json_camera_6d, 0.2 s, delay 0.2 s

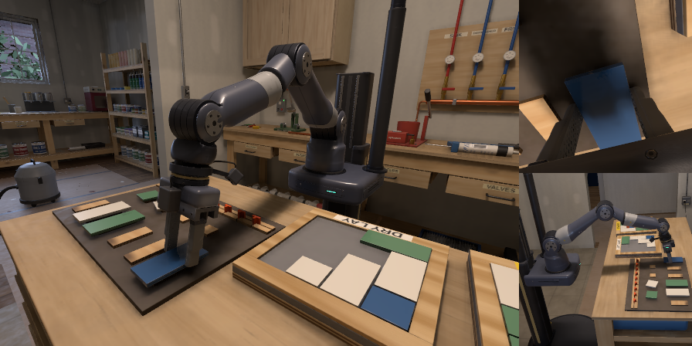R -136 135 448, -15 98 11, 76 19 -63, 54. Base. Camera 290, 2 -96 -27
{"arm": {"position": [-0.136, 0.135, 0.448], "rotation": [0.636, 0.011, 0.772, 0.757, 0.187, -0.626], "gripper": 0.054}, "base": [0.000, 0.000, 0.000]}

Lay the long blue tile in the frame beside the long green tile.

{"arm": {"position": [-0.093, 0.078, 0.438], "rotation": [0.470, -0.024, 0.882, 0.875, 0.144, -0.462], "gripper": 0.044}, "base": [0.000, 0.000, 0.000]}
